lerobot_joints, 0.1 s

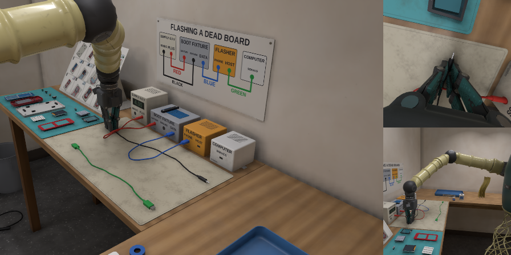R joints 102 13 51 74 115 60 -24, 875 -3 821, 0 1 -100, 96 -28 0, 9. Torso joints 642. Camera 73 -952 1371, 74 53 -41, 59 -80 4
{"j1.pos": 102.2, "j2.pos": 12.8, "j3.pos": 51.3, "j4.pos": 73.6, "j5.pos": 114.6, "j6.pos": 60.0, "j7.pos": -23.9, "grip.pos": 8, "t1.pos": 642.1}

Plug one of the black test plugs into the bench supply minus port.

{"j1.pos": 102.4, "j2.pos": 12.8, "j3.pos": 51.4, "j4.pos": 73.6, "j5.pos": 114.7, "j6.pos": 60.2, "j7.pos": -23.7, "grip.pos": 0, "t1.pos": 642.2}
